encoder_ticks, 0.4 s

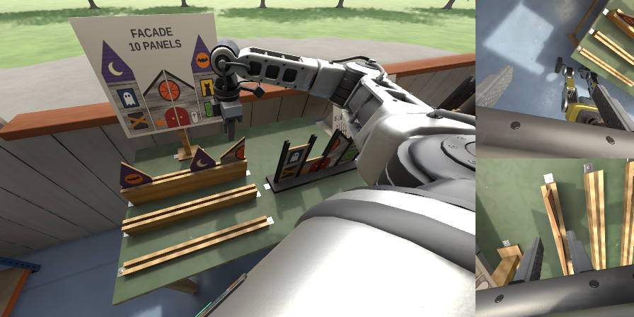R joints 80 56 -74 103 -94 98 -25, 442 -267 235, 0 0 -100, -95 32 0, 33. L joints 154 43 -126 72 -52 116 -157, 400 331 559, 0 0 -100, 0 -100 0, 110. Torso joints 477. Base. Head -37 47. Camera 104 -48 550, 55 -41 -73, -60 -80 0
2956,2688,1201,3223,981,3164,1760,33,3804,2537,611,2862,1453,3365,256,110,477,0,0,2048,1629,2583

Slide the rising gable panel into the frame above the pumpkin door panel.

2875,2686,1167,3214,915,3073,1751,33,3805,2537,611,2863,1453,3365,256,110,477,0,0,2048,1629,2583
